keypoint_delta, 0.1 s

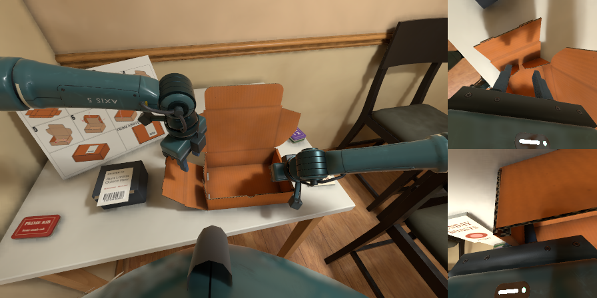R 181 504 374, -6 86 51, -99 -1 -10, 9. L -89 382 334, -3 99 16, 46 -13 88, 44. Base. Head -3 46. Camera 525, 0 71 70, 100 0 0

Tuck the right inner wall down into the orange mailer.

R501507500497498505506498506 L482496496508498498493498523 B500500500
